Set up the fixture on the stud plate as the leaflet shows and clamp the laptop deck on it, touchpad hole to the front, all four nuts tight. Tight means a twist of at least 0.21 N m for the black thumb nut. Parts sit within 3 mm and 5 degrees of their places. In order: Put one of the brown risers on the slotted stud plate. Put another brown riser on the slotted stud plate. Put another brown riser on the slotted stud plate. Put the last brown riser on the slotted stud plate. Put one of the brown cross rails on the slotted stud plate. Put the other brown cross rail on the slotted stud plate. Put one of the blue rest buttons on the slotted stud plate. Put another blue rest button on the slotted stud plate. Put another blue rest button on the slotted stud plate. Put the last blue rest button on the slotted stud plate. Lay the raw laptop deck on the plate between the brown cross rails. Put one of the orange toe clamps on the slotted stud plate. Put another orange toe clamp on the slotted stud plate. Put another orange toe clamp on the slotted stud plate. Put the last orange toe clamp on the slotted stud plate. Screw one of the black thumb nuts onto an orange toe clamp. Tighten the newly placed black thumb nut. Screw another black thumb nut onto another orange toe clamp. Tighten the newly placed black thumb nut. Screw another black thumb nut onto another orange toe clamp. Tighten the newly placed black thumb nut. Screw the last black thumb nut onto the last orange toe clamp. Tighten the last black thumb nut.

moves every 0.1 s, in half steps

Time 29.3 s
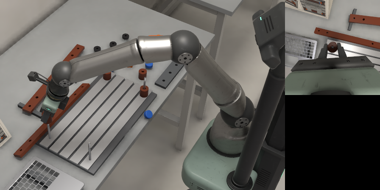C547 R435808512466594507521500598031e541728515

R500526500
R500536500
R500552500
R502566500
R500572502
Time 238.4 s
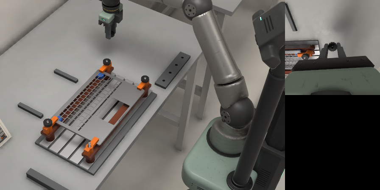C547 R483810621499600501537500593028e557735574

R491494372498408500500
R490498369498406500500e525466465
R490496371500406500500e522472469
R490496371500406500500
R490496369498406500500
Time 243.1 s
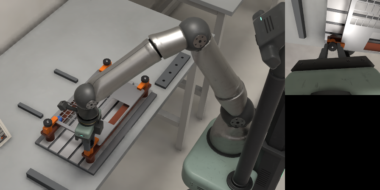C547 R472816490500600500538500592028e549723524

R498502500500606500500
R498502500500606500500
R498502500500606500500
R498502500500606500500
R498502500500606500500
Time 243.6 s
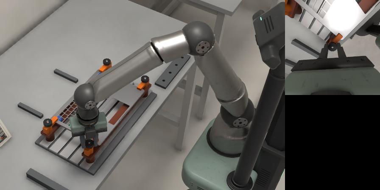C547 R472816490500600500599500515028e551722518

R498502500500606500500
R498502500500606500500
R500502500500608500500
R500502500500600500500
R500502500500560500500
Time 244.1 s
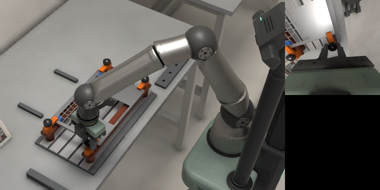C547 R472816490500600500570500428028e552721513

R500502500500520500500
hold
hold
R500502500500500500510
hold
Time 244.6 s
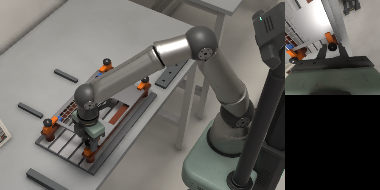C547 R472816490500600500567500425038e553721512

hold
hold
R498500500500472500500e495500511
R498498500500426500500
R500498502500396500500
R502498500500386500500
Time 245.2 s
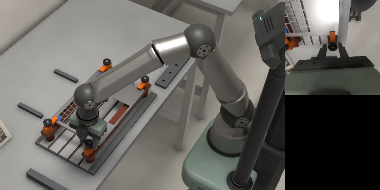C547 R472816490500600500594500465038e552721515

R500500500500386500500
R500500500500386500500
R500498500500384500500
R500498500500386500500
R500500500500386500500
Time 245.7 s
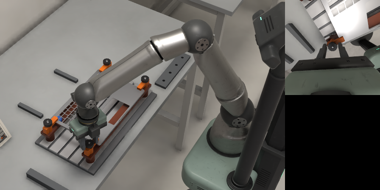C547 R472816490499600500573501568038e550722521

R500500500500386500500
R500498500502386500500e489506528
R500498500502386500500
R500500502500386500500
R500500500500386498500
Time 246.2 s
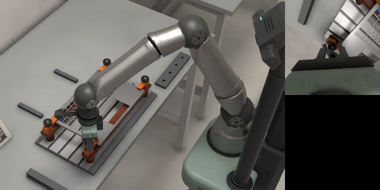C547 R472816490500600500473500596038e548723528

R500500500500386500500
R500500500500386500500
R500500500500386500500
R500500500500384500500
R500500500500386500500
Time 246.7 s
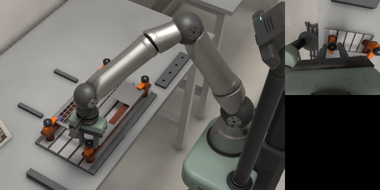C547 R472815490500600500402500519038e545726535

R500500500500386500500e482520537
R500502500500386500500
R500500502500386500500
R500500498500386500500
R500500500500386500500
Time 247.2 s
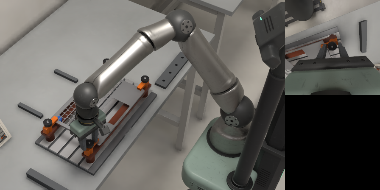C547 R472815490500600500431500428038e540732545

R500500500500410500485
R500500500500458500500
hold
hold
R500502500500528500493
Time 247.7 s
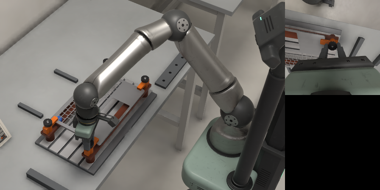C547 R472815490500600500475500403028e538734548

R500502500500574500500
R500502498500604500504e517478473
R500502498500612500500
R500502498500614500500
R500502498500616500500
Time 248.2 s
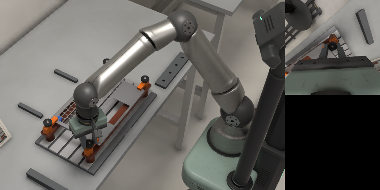C547 R472815490500600500408500461028e542729540

R500502498500616500500
R499502498500614500500
R499502498500614500500
R498502500500614500500
R498502500500614500500
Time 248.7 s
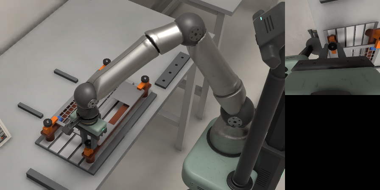C547 R473815490500600500424500565028e546724531

R498502500500616500500e508494477
R498502500500614500500
R498502500500614500500
R498502500500616500500
R498502500500616500500
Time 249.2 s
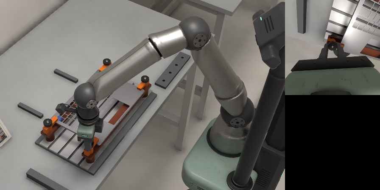C547 R473815490500600500524500597028e549722524

R498502500500614500500
R498502500500614500500
R498502500500614500500
R498502500500614500500
R498502501500614500500
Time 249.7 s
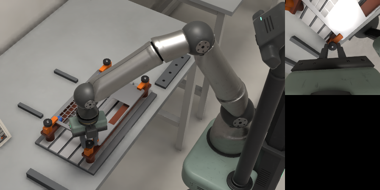C547 R472816490500600500594500533028e551722518

R498502501500614500500
R500502502500616500500
R500502500502616500500
R500502500502588500500e501500490
R500502500500540500500
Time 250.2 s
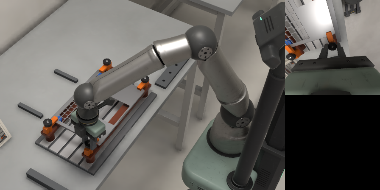C547 R472816490500600500570500429028e552721513

hold
hold
R500502500500500500511
hold
R500500500
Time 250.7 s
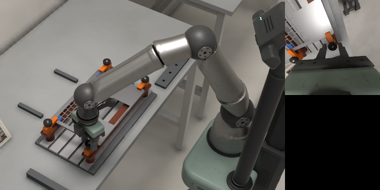C547 R472816490500600500567500425039e552721513

hold
R500500500500492500500
R500500500500450500500
R500500500500406500500
R500500502500390500500
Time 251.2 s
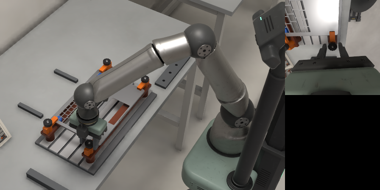C547 R472816490500600500589500455039e552721515

R500500500500386500500
R500500500500384500500
R500500500500386500500
R500500500500386500500
R500500500500386500500
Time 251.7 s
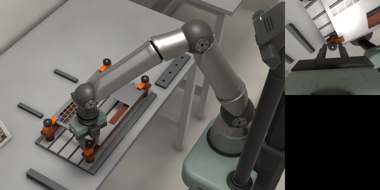C547 R472816490500600500573500568039e550722520

R500500500500386500500
R500500500500386500500
R500500500500386498500
R500500500500386500500e486508530
R500502500500384500500
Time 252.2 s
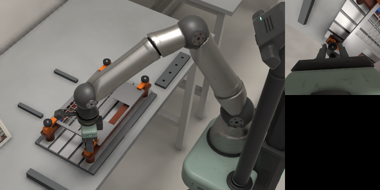C547 R472816490500600500473500596039e548723527

R500502500500386500500
R499500498500386500500
R500500500500386500500
R500500500500386500500
R500500500500384500500
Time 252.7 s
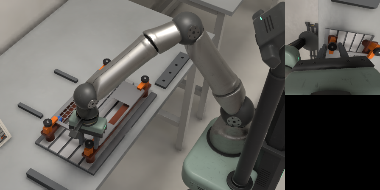C547 R472816490500600500402500519039e545726534

R500500500500386500500e485518535
R500500500500386500500
R500500502500386500500
R500500500500386500500
R500502500500386500500
